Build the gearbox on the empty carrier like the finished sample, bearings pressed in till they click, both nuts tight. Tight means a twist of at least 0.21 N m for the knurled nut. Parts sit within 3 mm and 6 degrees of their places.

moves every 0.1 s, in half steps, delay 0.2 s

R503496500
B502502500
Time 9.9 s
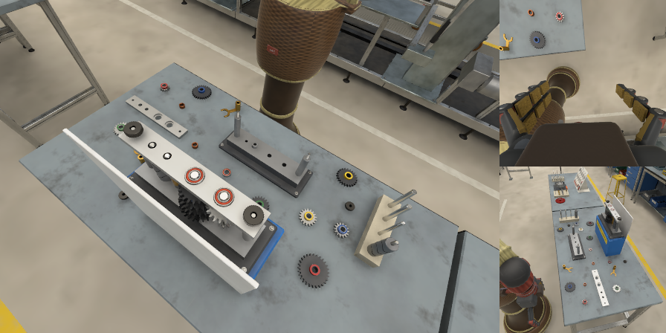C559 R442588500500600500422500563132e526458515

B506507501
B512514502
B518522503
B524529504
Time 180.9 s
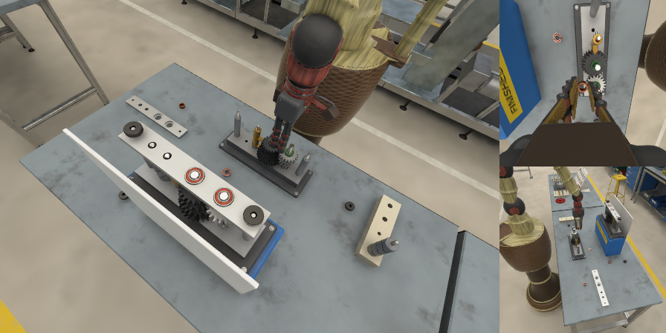C559 R536624341499600500558501582020e563467393

hold
hold
hold
R500496503
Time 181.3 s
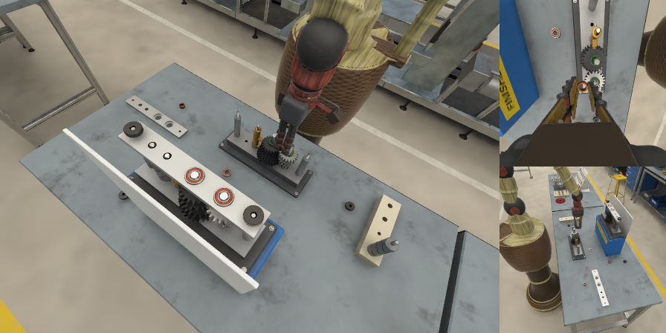C559 R538624340500600500558500582020e564468392

R499496504
hold
hold
R499496504
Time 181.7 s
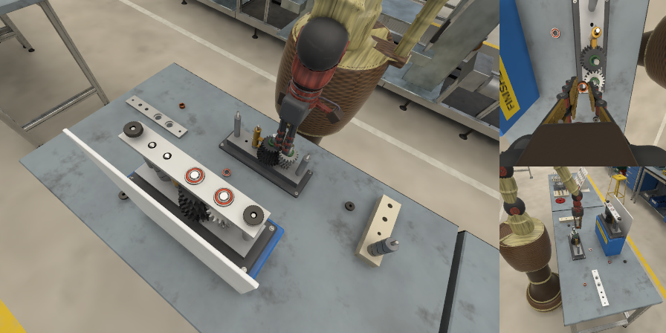C559 R538624340500600500558500582020e564468392

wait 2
R516498515
R535500527
R538504529
R531508523
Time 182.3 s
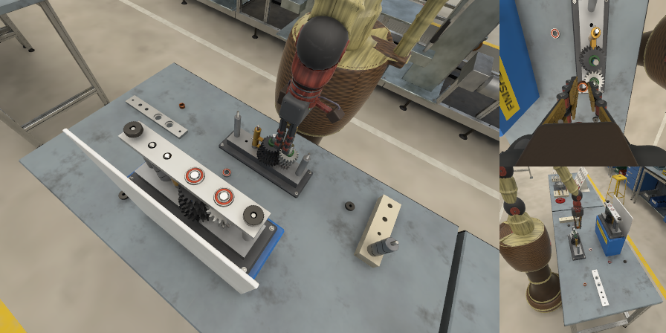C559 R539624341500600500558500582020e565467393

R515510513
R503512506
R499512501
R500510503
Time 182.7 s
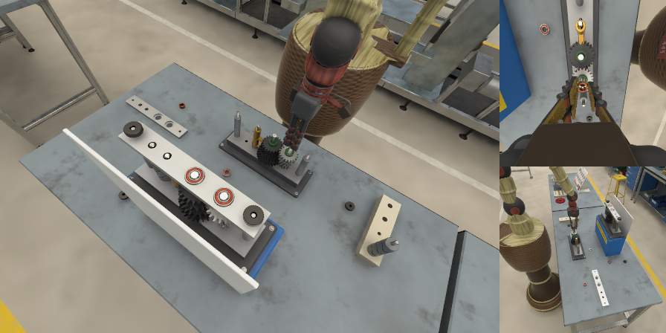C559 R545626345499600500558500582020e567467394

hold
hold
hold
hold
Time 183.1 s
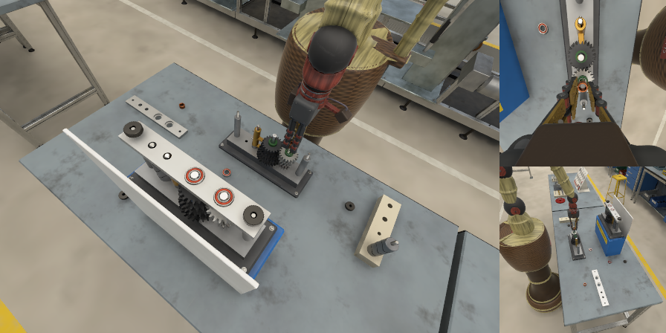C559 R545628345500600500558500582020e567468393

R499514501
R499528501
R499530504
R500520503
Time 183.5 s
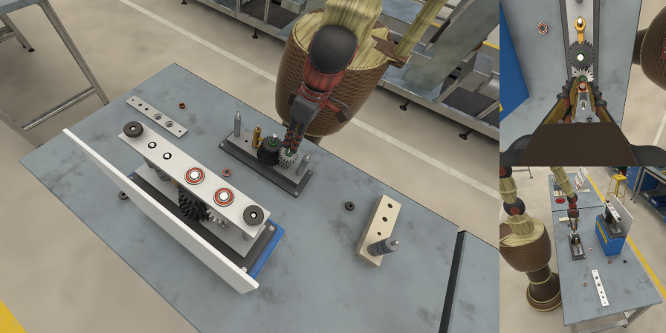C559 R545629345500600500558500582020e566469392

R499510504
hold
R500496503
hold
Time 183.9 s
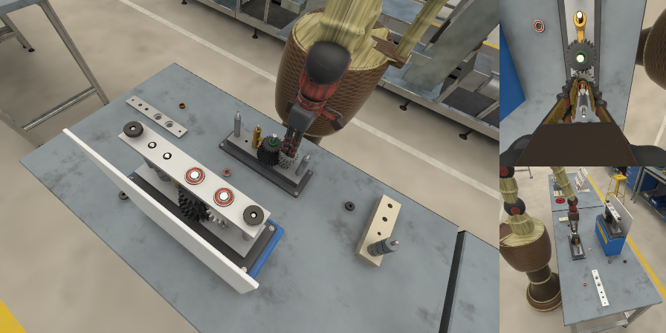C559 R545635345500600500558500582020e565472388

R500496503500500500515
R500498503500500500512
hold
hold
hold
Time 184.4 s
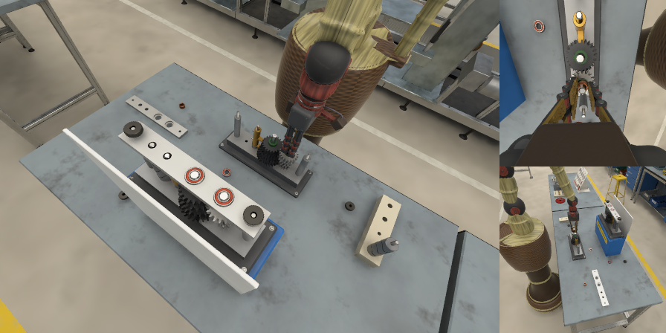C559 R545635345500600500558500582020e565472388

hold
hold
hold
hold
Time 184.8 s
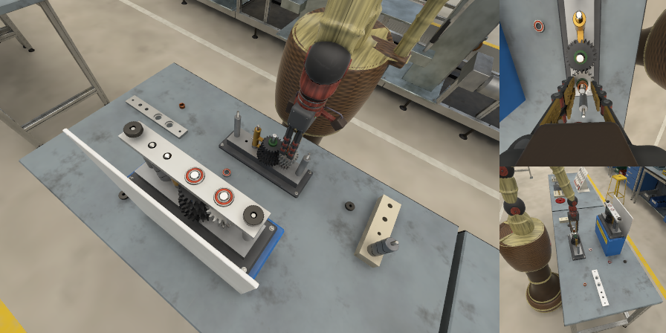C559 R545635345500600500558500582036e565472388

hold
R497472503
R497442503500500500505
R492416509
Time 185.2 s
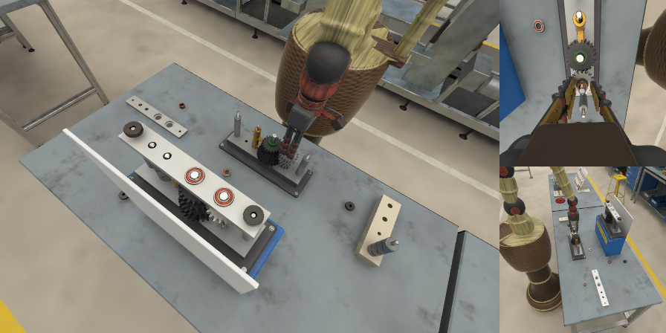C559 R545635345500600500558500582033e565472388

R483408519
R456424533
R433450550
R418484561501500499500
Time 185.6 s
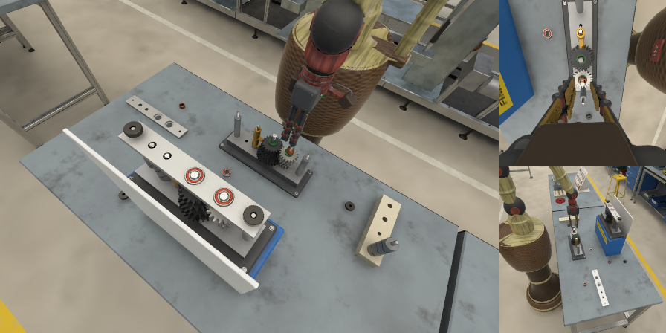C559 R542618347499600500558501582033e569463399

R414508562
R415524564
R417530565
R417532565
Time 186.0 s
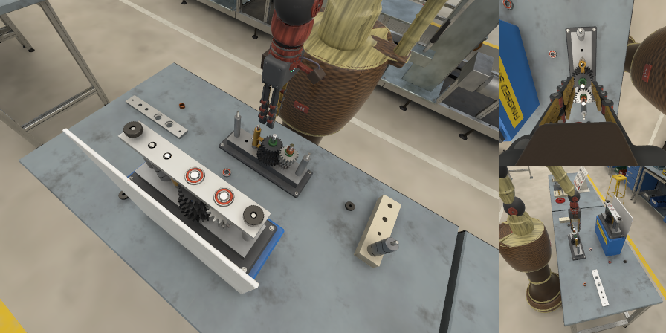C559 R525616359501600499558500582038e564461407

R417532565
R417532565
R417534565
R418534564
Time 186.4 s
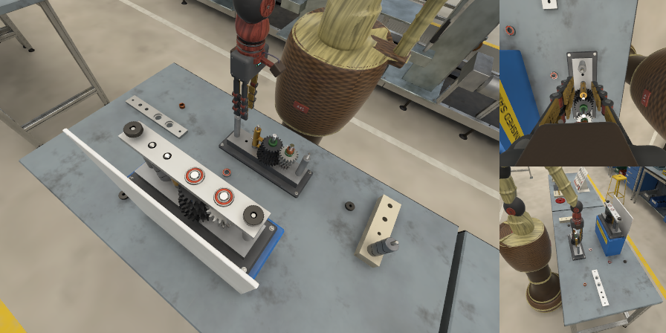C559 R508623372501600499558500582038e553465408

R418534564
R418534564
R418534564
R418532564
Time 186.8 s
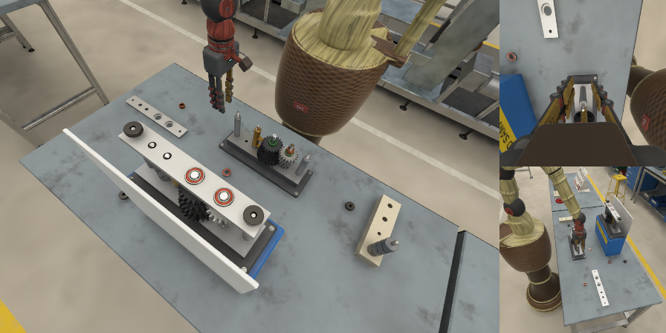C559 R490630384501600499558500582038e539471411

R420532562
R420532562
R420534562
R421536561
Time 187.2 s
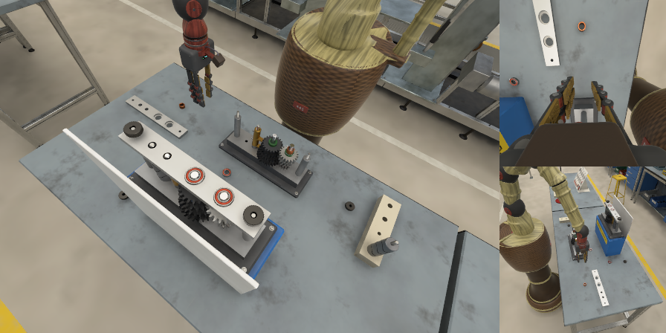C559 R473637397501600499558500582038e526478415

R424540560
R428546556
R436550550
R457548536
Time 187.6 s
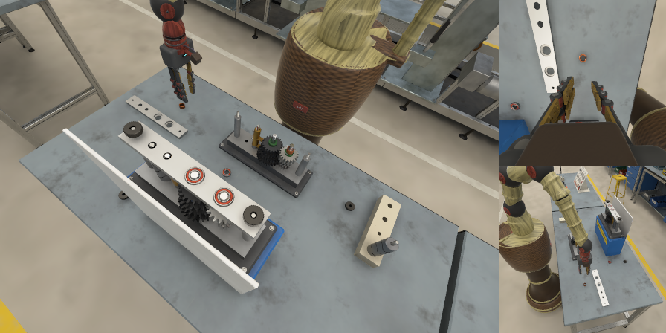C559 R455646410501600499558500582038e513488421

R478538521
R495522509
hold
hold
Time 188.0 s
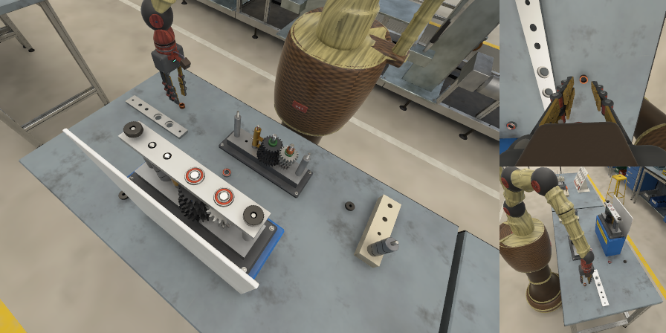C559 R447655416501600500558500582038e504498425

R501496501
hold
hold
hold
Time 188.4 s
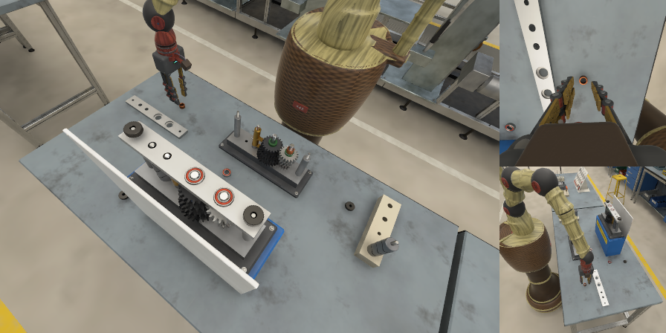C559 R447656416500600500558500582038e504498425

R504496498
hold
hold
hold
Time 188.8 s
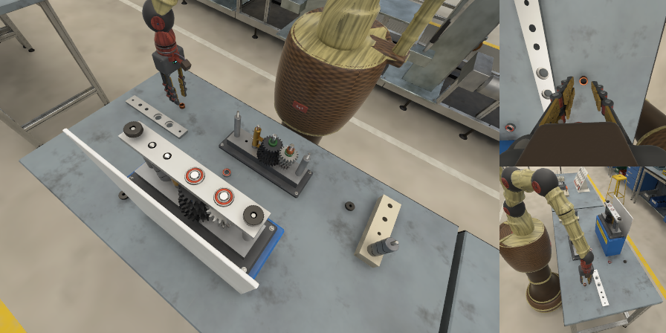C559 R447656416500600500558500582038e504499425

R504514501
R506530503
R506538503
R501534501
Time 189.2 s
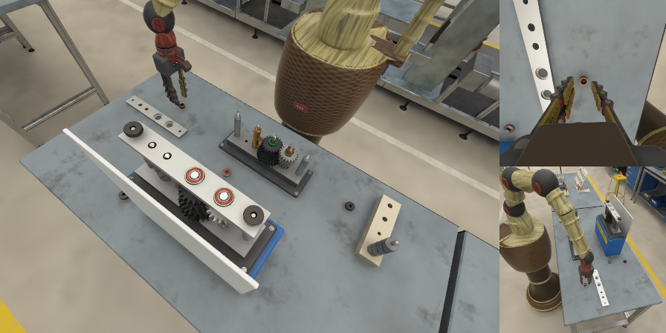C559 R447658416500600500558500582038e503499425

R504526501
R504518501
R503506500
R503500500
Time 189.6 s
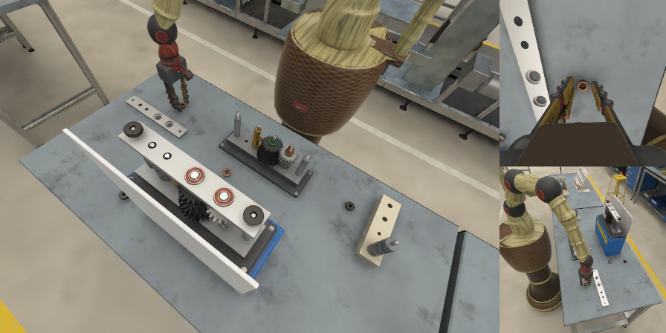C559 R447665416500600500558500582038e500505425

hold
R503498500500500500462
hold
hold
hold
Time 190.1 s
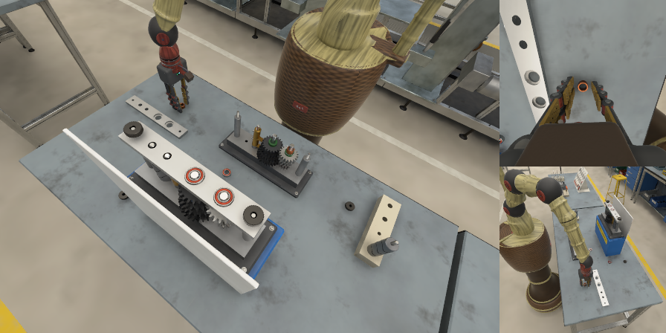C559 R447666416500600500558500582038e500506424

hold
hold
hold
hold
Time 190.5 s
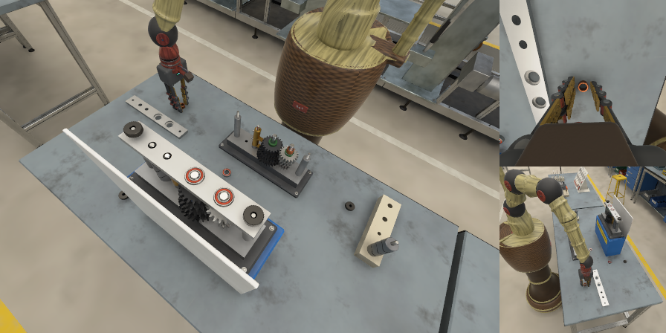C559 R447666416500600500558500582030e499506424

hold
hold
hold
hold
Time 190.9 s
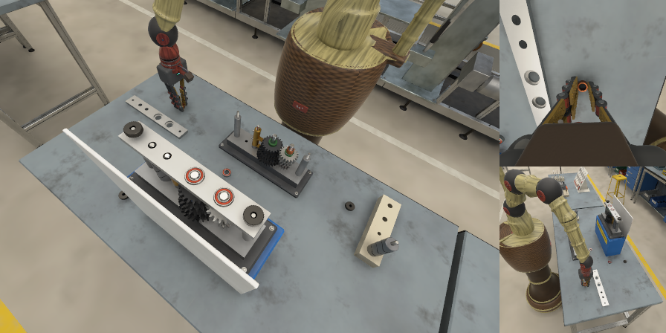C559 R447666416500600500558500582021e499506424

hold
hold
R504494501
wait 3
R506472500
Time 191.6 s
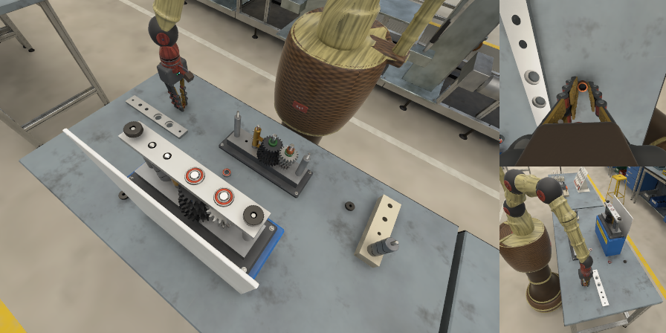C559 R447666416500600500558500582020e500506424

R512446495
R536428484
R565428473
R583438465
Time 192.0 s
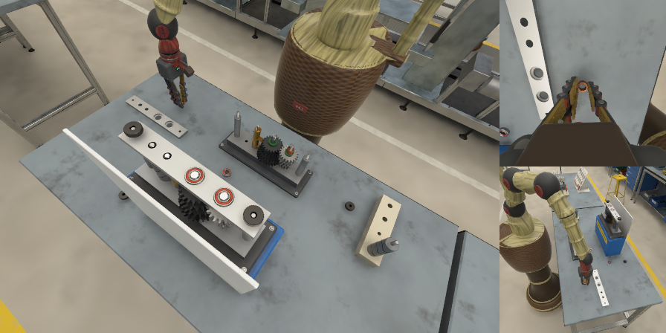C559 R449659415500600500558500582020e502502424

R592450461
R596460460
R594464458
R596468460
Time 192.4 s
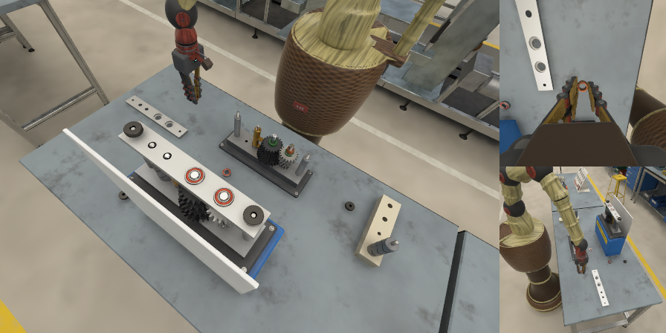C559 R466647408499600500558500582020e515488421

R598468460
R600466458
R600466458
R597468458
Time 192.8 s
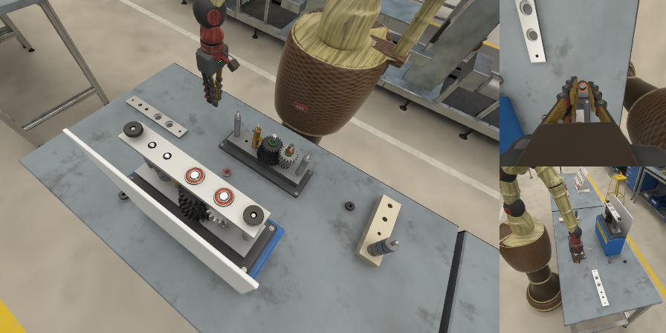C559 R486641399499600500558500582020e528479416

R595468454
R594468450
R591466447
R588466442
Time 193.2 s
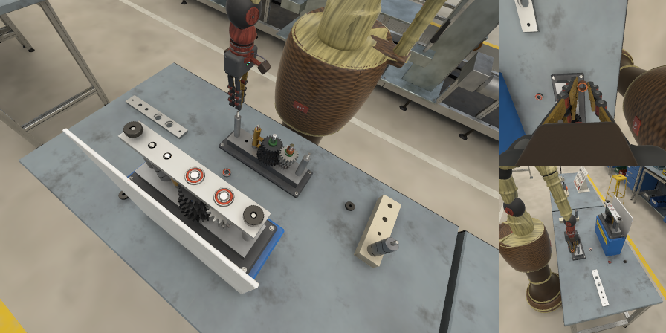C559 R507634390499600501558500582020e542471412

R582466436
R573468431
R562470429
R547476440
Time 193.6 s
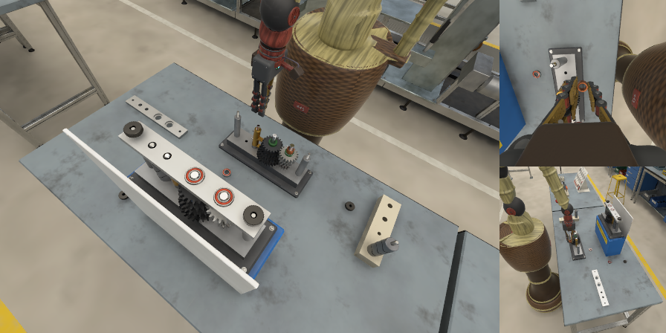C559 R524628377499600501558500582020e556465409

R529482456
R514490478
hold
hold
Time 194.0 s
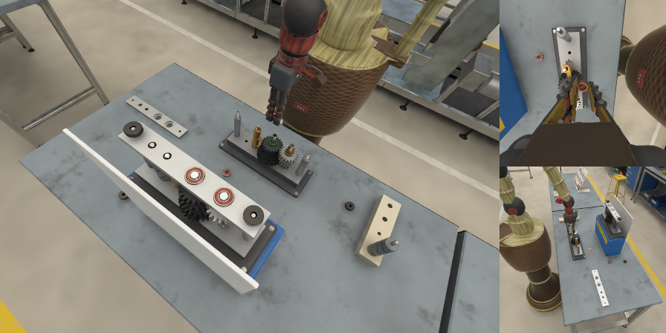C559 R533624366499600501558500582020e564463406

hold
hold
hold
R499498501
R497498503
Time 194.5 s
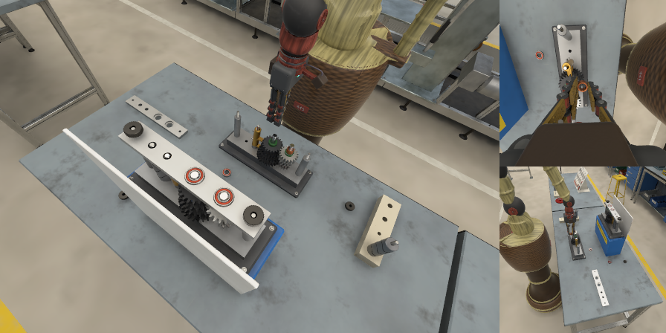C559 R534624365500600500558500582020e564463406

hold
hold
hold
R499498477
R498500455
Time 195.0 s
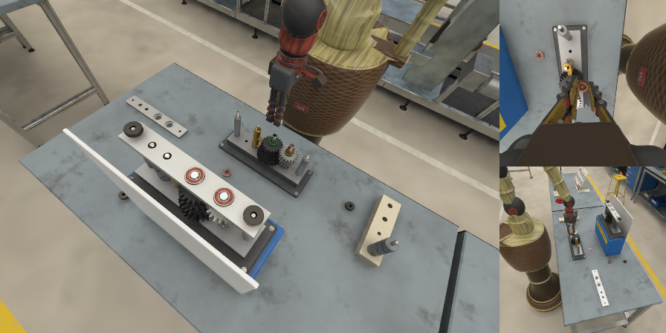C559 R533624365500600500558500582020e563463406

R497504446
R498506452
R497508473
R500510494
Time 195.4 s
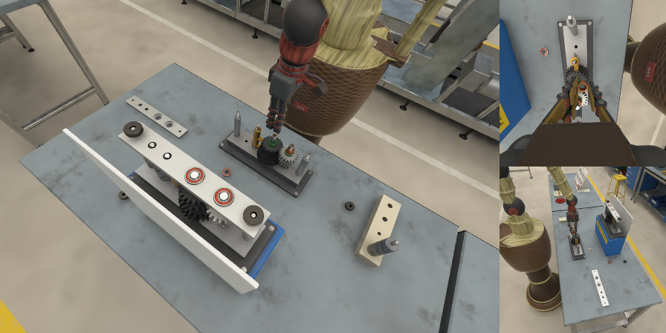C559 R533624358500600501558499582020e562465401

R500512506
R499510504
R500506503
hold
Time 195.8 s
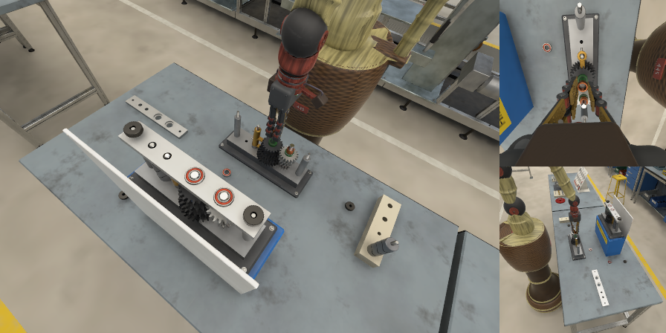C559 R533627354500600500558500582020e561467397

hold
hold
hold
hold
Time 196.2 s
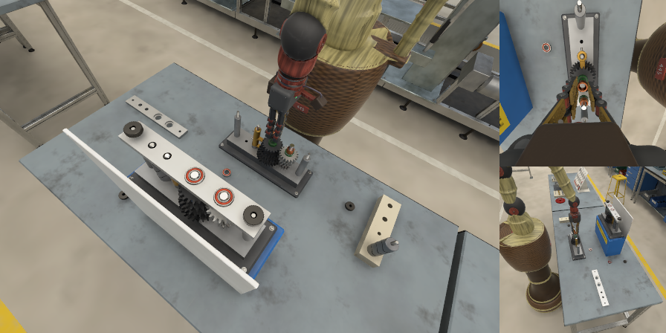C559 R533628353500600500558500582020e560468396

hold
R499496504
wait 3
R502512504
R502528504
R502530504
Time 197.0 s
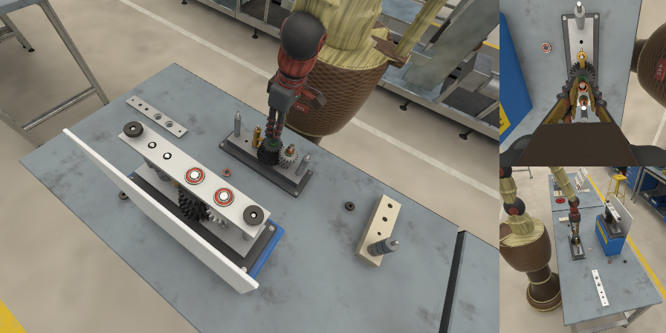C559 R533628354500600500558500582020e560468397

R500522503
hold
hold
hold
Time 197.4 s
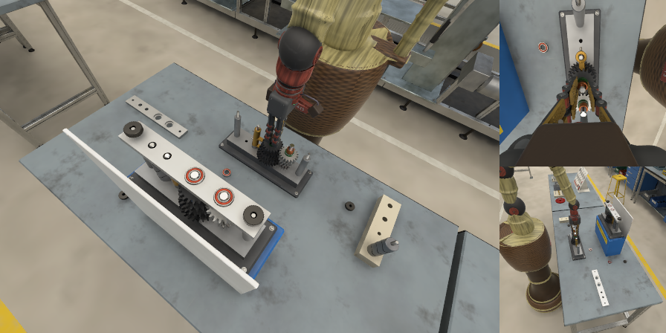C559 R533635354500600500558500582020e558471393

hold
R500498503500500500515
R500498503500500500512
hold
hold
